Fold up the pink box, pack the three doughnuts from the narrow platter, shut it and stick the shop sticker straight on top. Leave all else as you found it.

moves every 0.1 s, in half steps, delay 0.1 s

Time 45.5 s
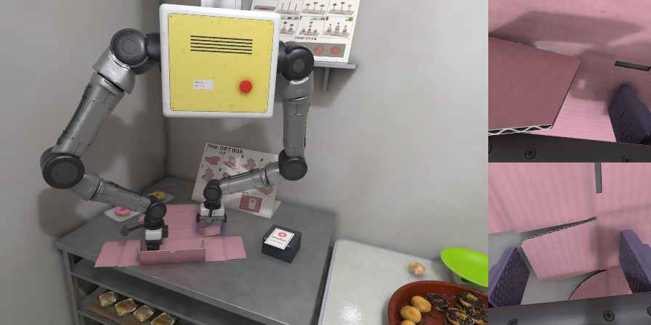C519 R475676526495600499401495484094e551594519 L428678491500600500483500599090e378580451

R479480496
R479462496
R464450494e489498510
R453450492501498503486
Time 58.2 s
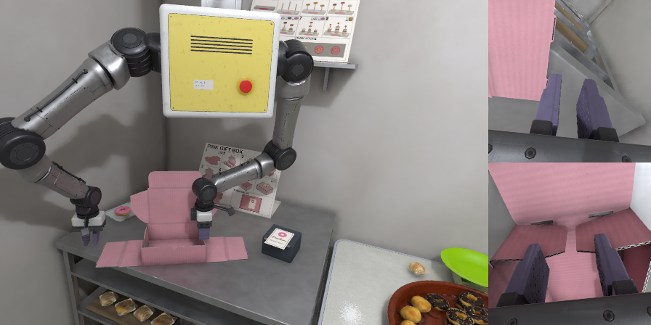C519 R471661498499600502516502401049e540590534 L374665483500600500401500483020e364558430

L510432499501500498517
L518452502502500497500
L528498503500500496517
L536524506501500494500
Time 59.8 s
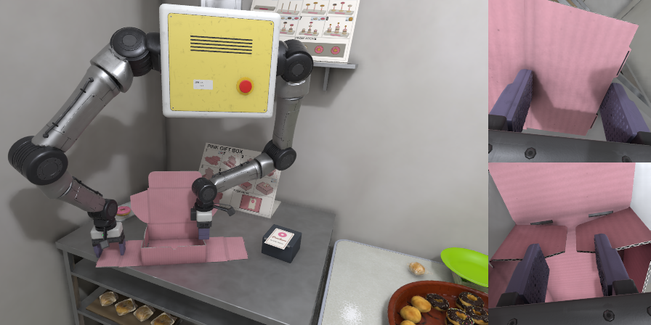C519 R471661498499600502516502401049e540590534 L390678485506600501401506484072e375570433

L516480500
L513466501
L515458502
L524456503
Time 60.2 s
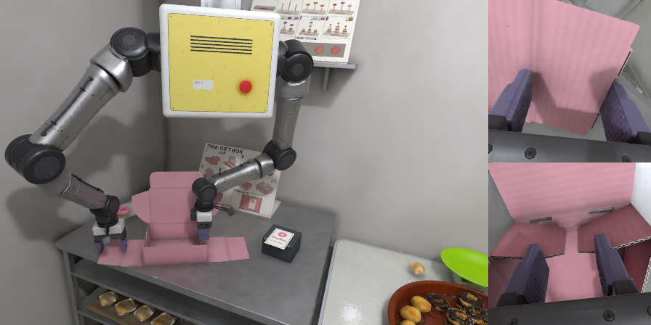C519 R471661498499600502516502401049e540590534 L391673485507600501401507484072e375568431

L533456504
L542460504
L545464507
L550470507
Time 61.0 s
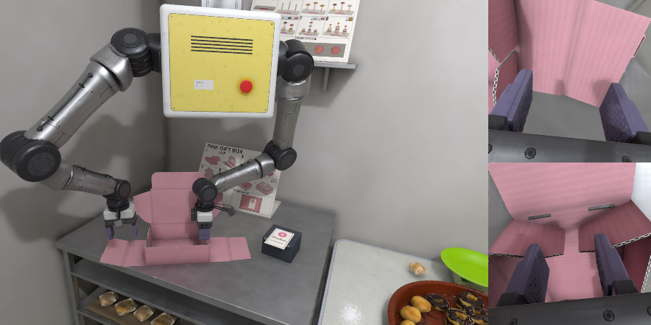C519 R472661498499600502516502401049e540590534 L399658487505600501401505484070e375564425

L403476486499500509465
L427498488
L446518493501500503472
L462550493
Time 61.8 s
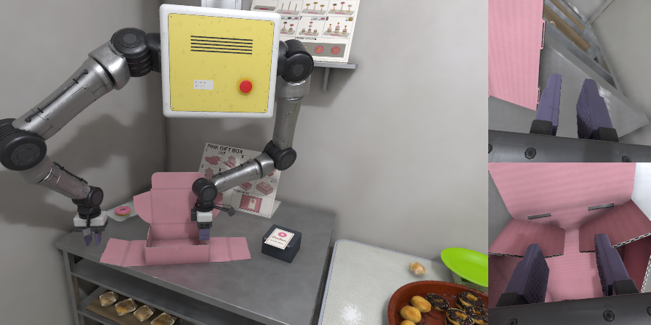C519 R472661498499600502516502401050e540590534 L375666483500600500401500484020e365558429

hold
R504510500 L502506501
R509512501 L505536499
R515514502 L510566499
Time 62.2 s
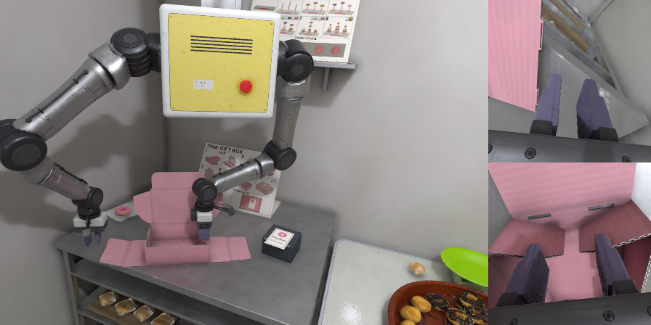C519 R472661498499600502516502401050e540590534 L375666483500600500401500484020e366559429

R520516503 L522562502
R524518503 L530530504
L536486503
L537454504
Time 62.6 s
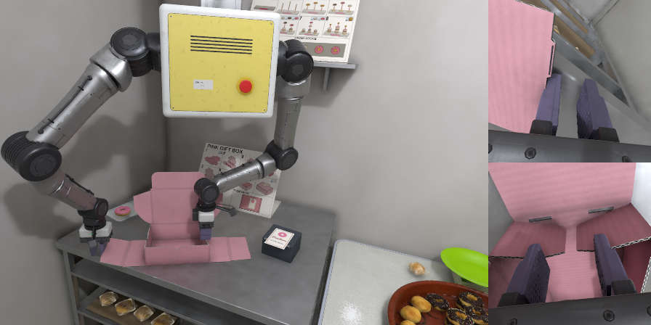C519 R473661498498600502517502401048e542590534 L379676483499600500401500484020e372567432

L542438504
L548438506498500499505
L552440506
L554444507501500498517
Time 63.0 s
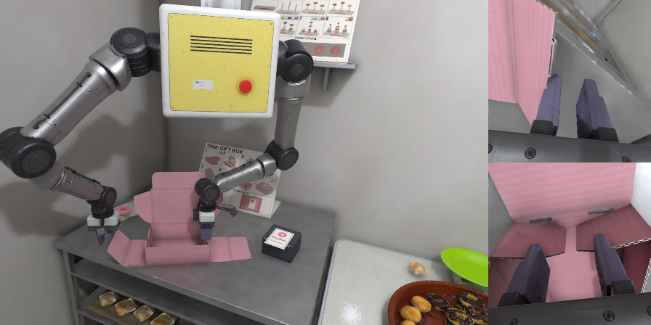C519 R473661498499600502517502401048e543590534 L387664484499600499401499485020e372563427

L559448508
L560454509500500500525
L557462507
L551472508500500500520
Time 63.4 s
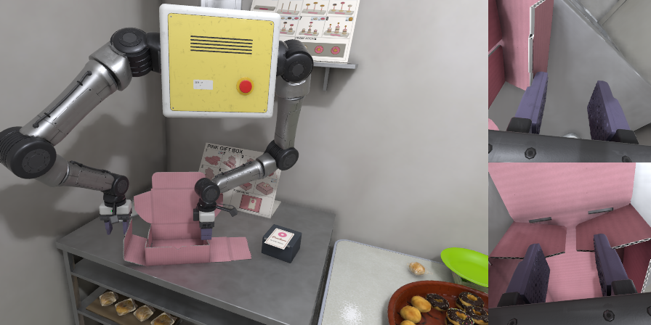C519 R473661498499600502516502401048e543590534 L398654486499600499401499485048e374561423

L545482507
L544492505501500498517
L544500505
L544506505
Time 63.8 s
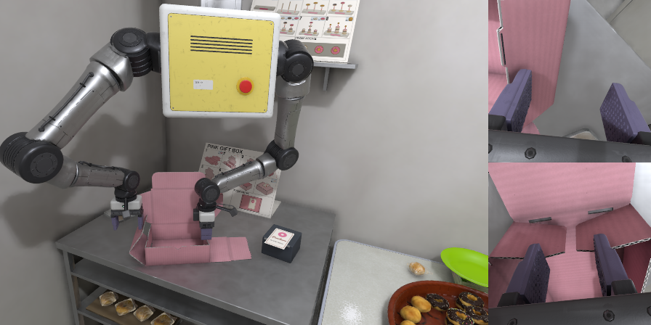C519 R473661498499600502516502401048e543590534 L407650488500600500401500485076e379564422

L545512507
L550516507
L559524508
L563530508
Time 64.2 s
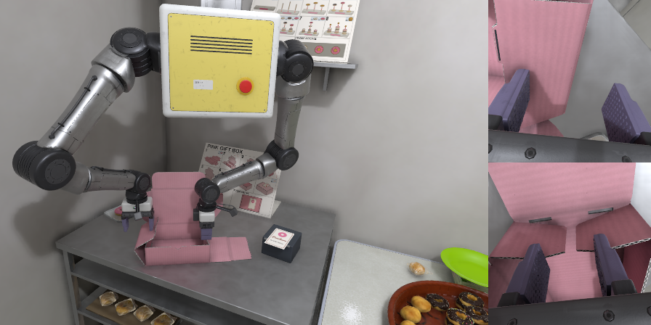C519 R473661498499600502516502401048e543590534 L416653489500600500401500485076e385568423

L550540507
L530546504
L513532501
hold
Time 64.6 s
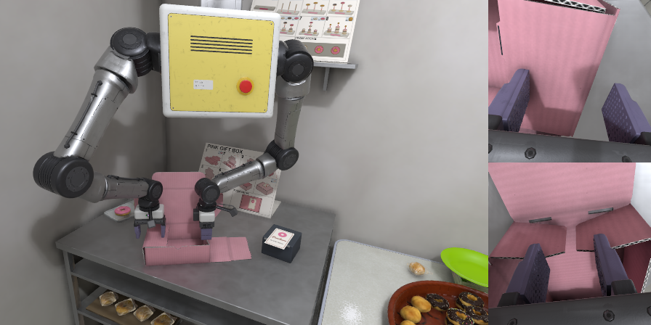C519 R473661498498600502516502401048e543590534 L425661490500600500401500485076e394575425

hold
L501502498500498500487
hold
hold
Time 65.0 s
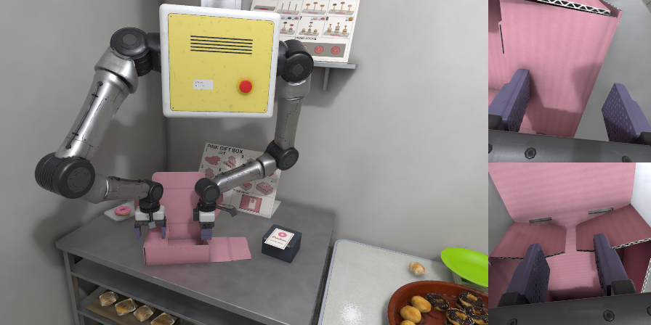C519 R473661498498600502516502401048e543590534 L425661490500600500401500484076e395575425

hold
hold
hold
L502502501499500502488
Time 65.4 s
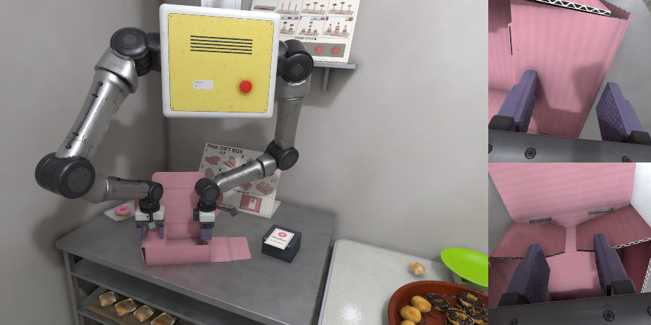C519 R473661498498600502516502401048e543590534 L425661490500600500401500484063e395575425

hold
hold
hold
L502500501500500500486
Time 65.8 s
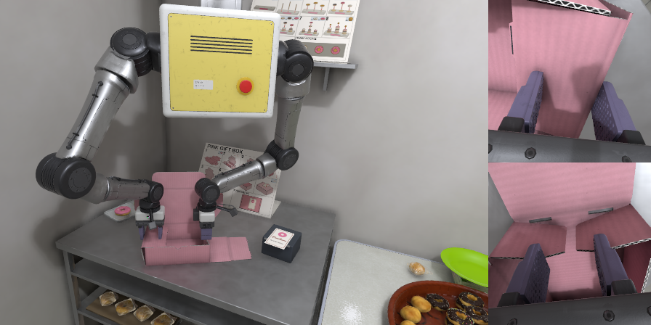C519 R473661498499600502516502401048e543590534 L425661490499600500401499484052e396576425

hold
hold
hold
hold
hold
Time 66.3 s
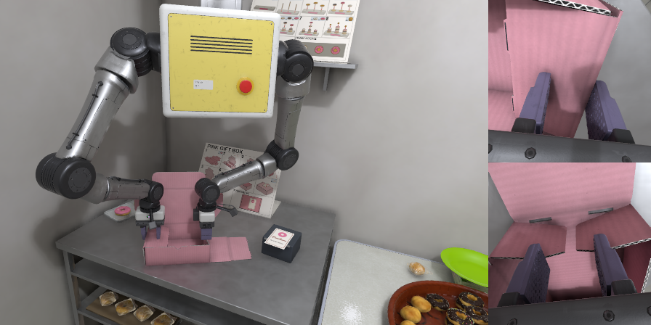C519 R473661498499600502516502401048e543590534 L425661490500600500401499484039e396576425

L503528499500500500488
L503554499500500500476
L498566499
L492560498500500500473
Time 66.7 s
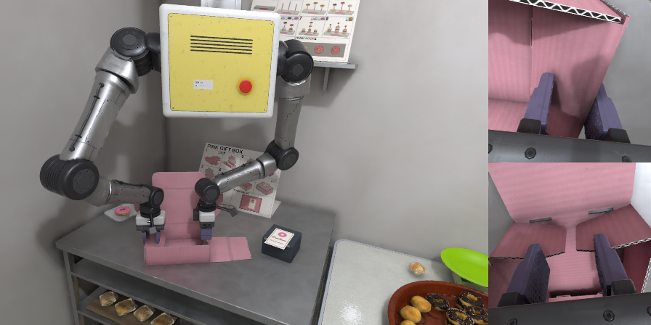C519 R473661498499600502516502401048e543590534 L425667490499600500401499484030e397577427

L497546498
L495534497
L491532495
L489532495
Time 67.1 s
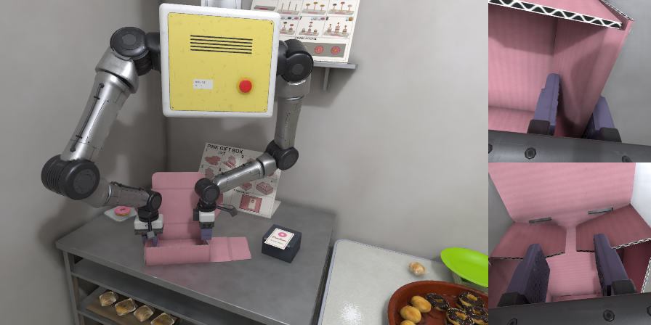C519 R473661498499600502516502401048e543589534 L424670491501600500401501485023e397578429

hold
hold
hold
L487532494499498502500
L487532494500498500500
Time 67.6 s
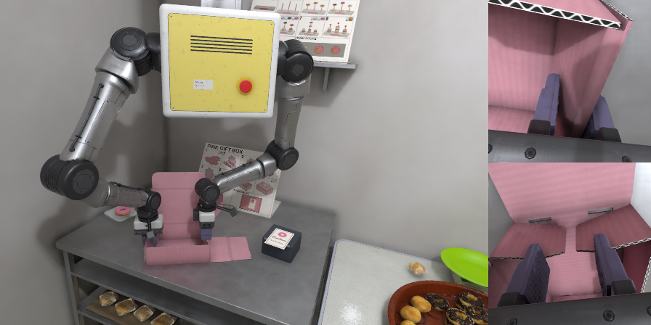C519 R473661498498600502516502401048e543590534 L424670491503600501401503485023e396578429

L487530494499498497500
L487530494500500500500
L489530495498500508500
R511514502 L487530494497500517500
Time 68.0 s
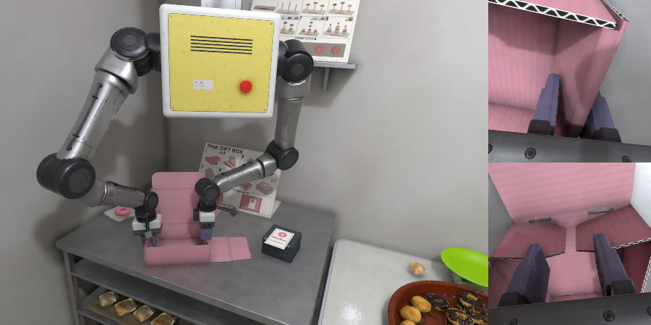C519 R473661498498600502516502401048e543590534 L424670491507600502401508485023e394577429

R512500503 L487534494
R512484503501500498512 L487538494
R509474501498500499500 L487542494
R509470501498500499520 L487544494
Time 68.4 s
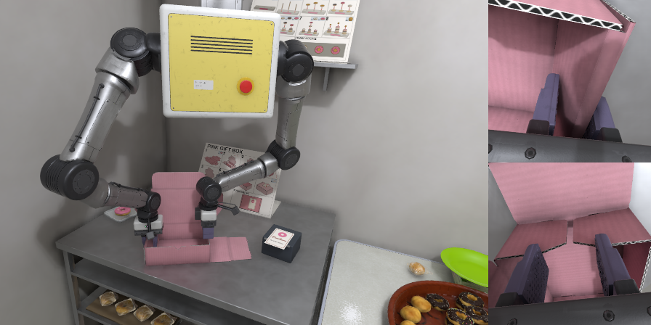C519 R475659498499600502517502401050e544589535 L424671491503600501401503485024e396578429

R512474503498500499500e511490516
R512476503498500499500
R508484502 L487534494
R503494499498500499500
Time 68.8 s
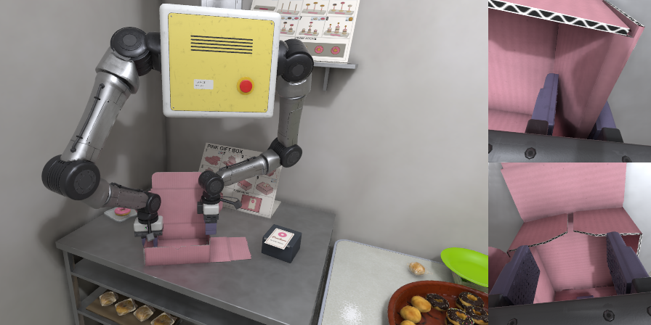C519 R477654499500600500516501401070e546588538 L424672491503600501401503485025e396578429

L487538494
L487544494
hold
hold
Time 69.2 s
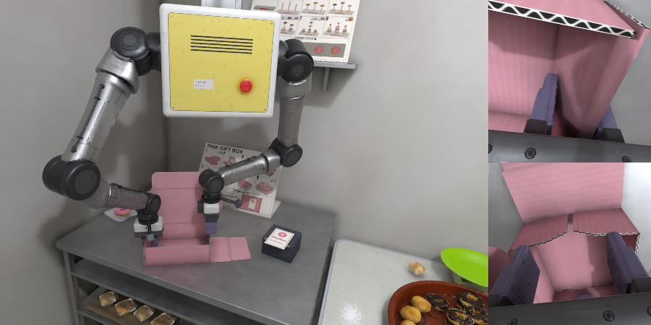C519 R477654499500600500516500401070e546588538 L424673491503600501401503485026e396579430

hold
L490530494
L490528494
L490526494
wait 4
R500502500
R498504499
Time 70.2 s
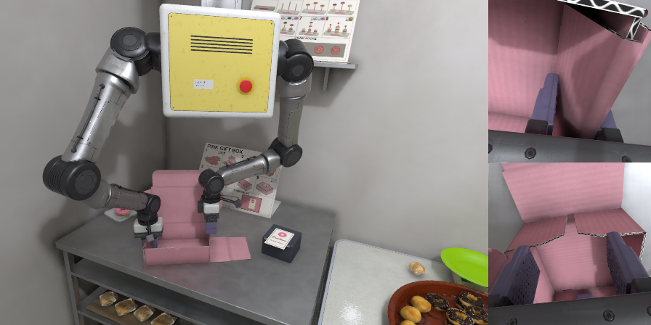C519 R477654499500600500516500401070e546588538 L423673491503600501401503485025e396579430

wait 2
R500500500
hold
L490522494
L490520494
L490516494
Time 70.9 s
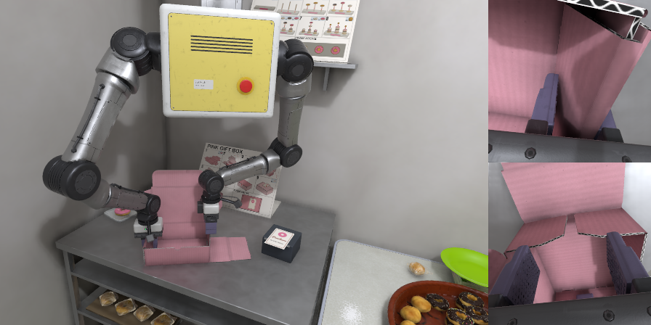C519 R477654499500600500516500401070e546588538 L423673491503600501401503485025e396579430

L490514494
L490510494
L490506494
L490506494498498503500
L495506497499500497500
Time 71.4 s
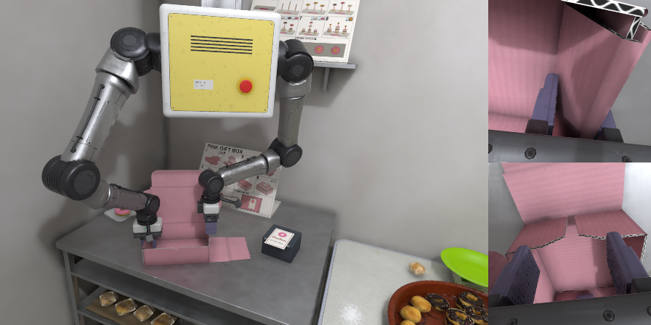C519 R477654499500600500516500401070e546588538 L423673490503600501401503484025e396578429

L495506497500500496500
L497506498500500496490
L498506499500500504490
L498508499496500514491
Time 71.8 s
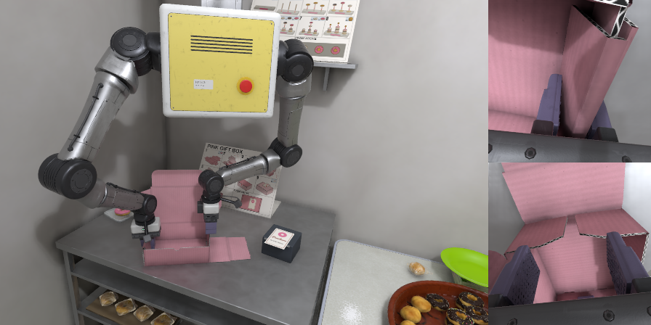C519 R477654499500600500516500401070e546588538 L422673490507600501402507484019e394578429

L498510499496500514491
L498514499498500508491
L498518499
L498522499
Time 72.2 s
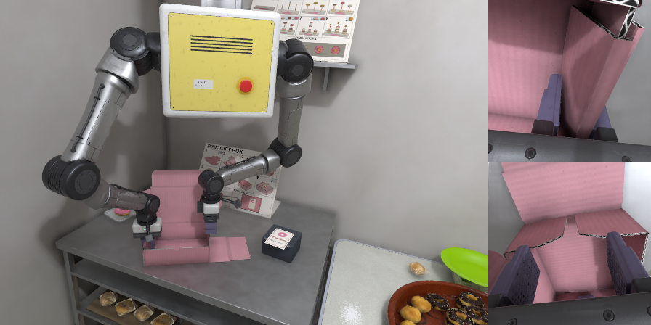C519 R477654499500600500516500401070e546588538 L422673490501600500401502484019e396578430

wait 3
L498524499
L498528499
L498532499
L498532499
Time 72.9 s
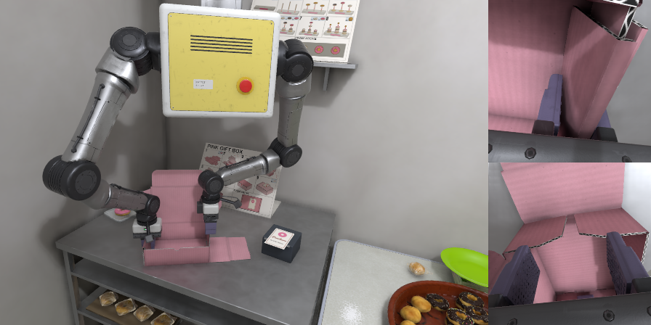C519 R477654499500600500516500401070e546588538 L422674490501600500401501484018e397579430

hold
L501522498
L501520498
L501518498
L501516498
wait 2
L501512498
L501508498
L501506498
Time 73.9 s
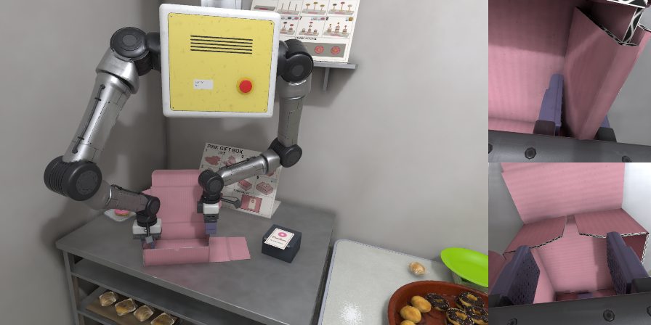C519 R477654499500600500516500401070e546588538 L422675490501600500401501484017e397579430

L501502498
L501498498
L501496498
L501496498499500497500
L500498500501500491500
L500498500503500488500
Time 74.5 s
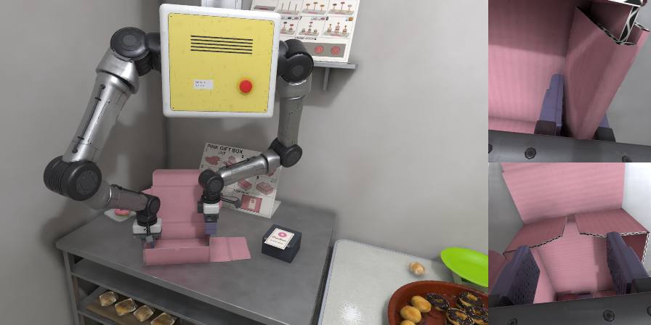C519 R477654499500600500516500401070e546588538 L422674490501600500401501484016e397579430

L497500501503500488490
L500500500501500503500
L502502501498500515500
L504506500499500513500
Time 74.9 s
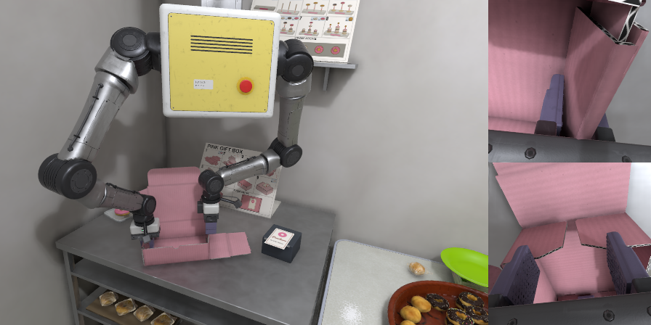C519 R477654499500600500516500401070e546588538 L422674490506600501401506484015e394578430

L500510500499500506494
L496512500499500502495
L498512499
L498514499499500502503
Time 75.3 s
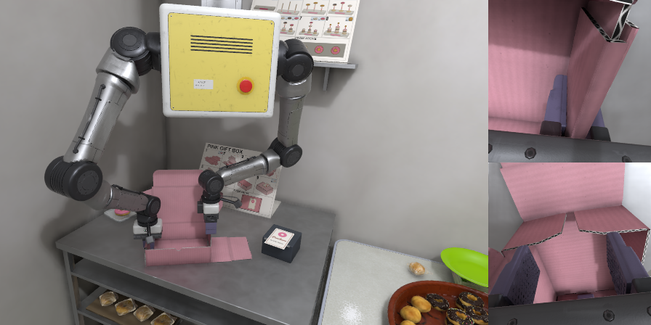C519 R477654499500600500516500401070e546588538 L422675490501600500401501484010e397579430

hold
hold
hold
L498520499
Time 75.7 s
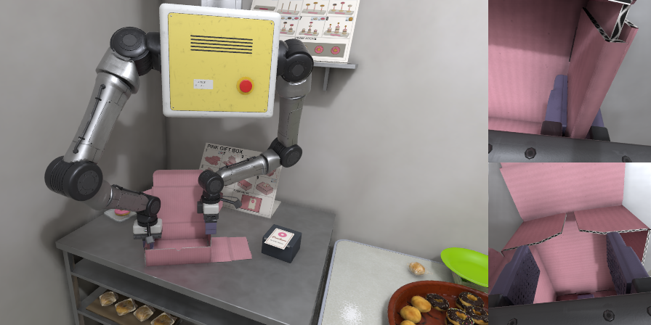C519 R477654499500600500516500401070e546588538 L422675490500600500401500484009e398579430

L498520499
L498520499
L498520499500500500494
L498518499
L498516499
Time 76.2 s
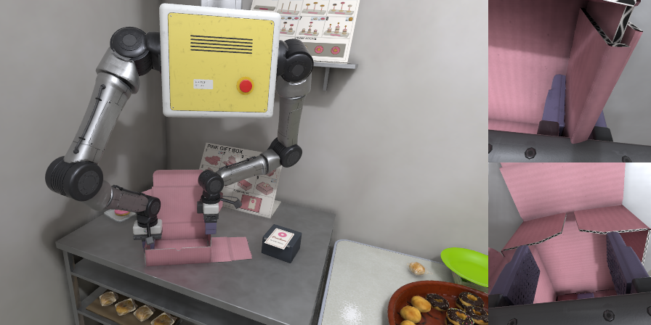C519 R477654499500600500516500401070e546588538 L422675490500600500401500484013e398579430

L498514499
L497512501
hold
hold
L498508499
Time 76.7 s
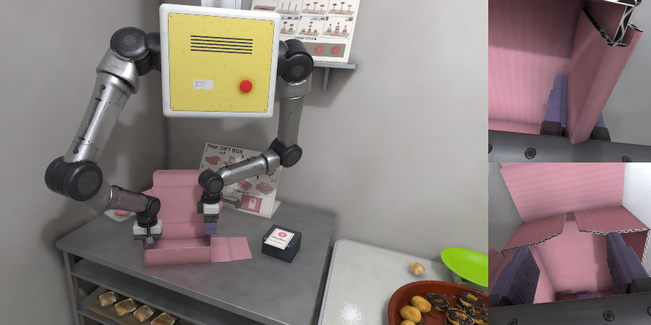C519 R477654499500600500516500401070e546588538 L422675490501600500401501484010e398579430

L498504499
L498502499499500502495
L498498499
L500496500
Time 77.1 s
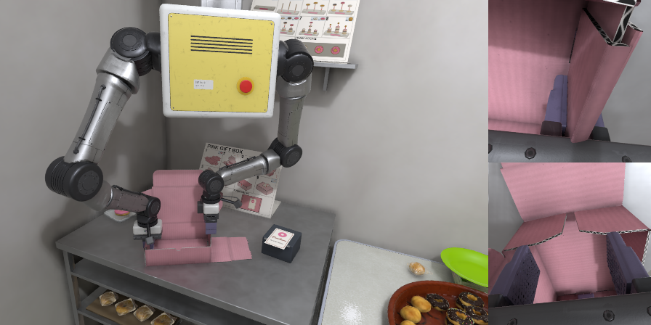C519 R477654499500600500516500401070e546588538 L422675490500600500401500484010e398579430

L500494500500500500500
L500496500501500494500
L500498500503500488500
L500498500503500483500
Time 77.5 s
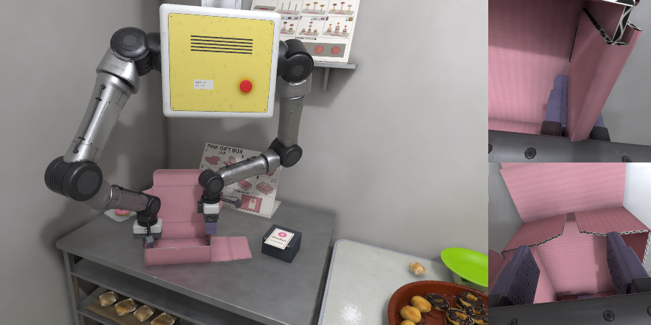C519 R477654499500600500516500401070e546588538 L422674490502600500401502484010e396578430

L500498500501500487500
L500500500499500502500
L500502500497500517500
L503504502500500516500
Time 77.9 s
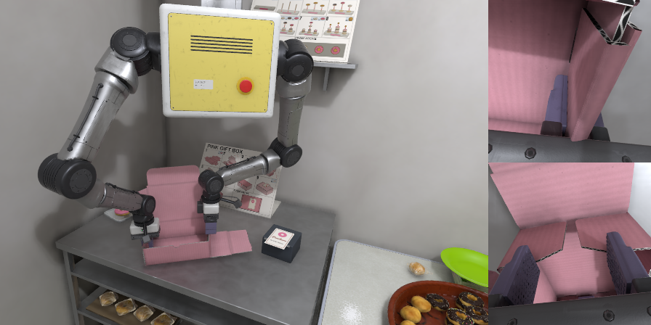C519 R477654499500600500516500401070e546588538 L422674490507600501402507484009e394578430

L500508500500500507500
L498510499
L498510499500500500510
L500510500499500502503
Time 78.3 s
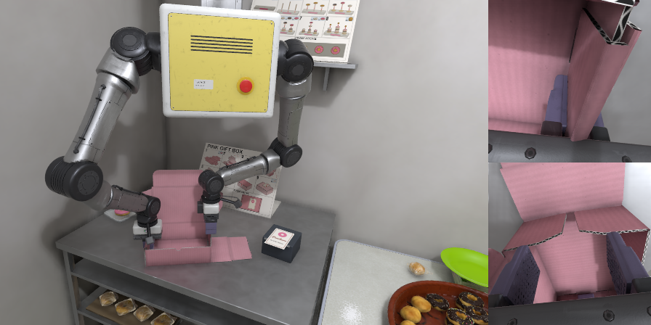C519 R477654499500600500516500401070e546588538 L422675490500600500401500484009e398579430

L500510500500500500504
hold
hold
L499514502
